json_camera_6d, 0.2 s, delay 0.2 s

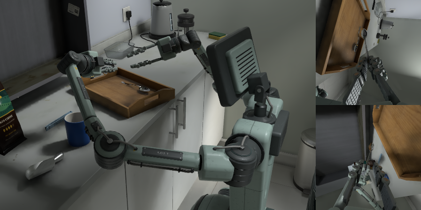R -94 -175 1440, -95 33 1, 33 94 8, 30. L -173 -146 1388, 45 -5 89, -19 -98 4, 8. Camera 666, -1 -90 -44
{"right": {"position": [-0.094, -0.175, 1.440], "rotation": [-0.013, -0.082, 0.997, 0.326, 0.942, 0.081], "gripper": 0.030}, "left": {"position": [-0.173, -0.146, 1.388], "rotation": [-0.874, 0.189, 0.448, -0.192, -0.981, 0.040], "gripper": 0.008}}

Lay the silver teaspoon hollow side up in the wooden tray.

{"right": {"position": [-0.119, -0.166, 1.443], "rotation": [0.052, 0.048, 0.997, 0.329, 0.942, -0.063], "gripper": 0.030}, "left": {"position": [-0.170, -0.152, 1.399], "rotation": [-0.834, 0.334, 0.440, -0.344, -0.937, 0.059], "gripper": 0.006}}
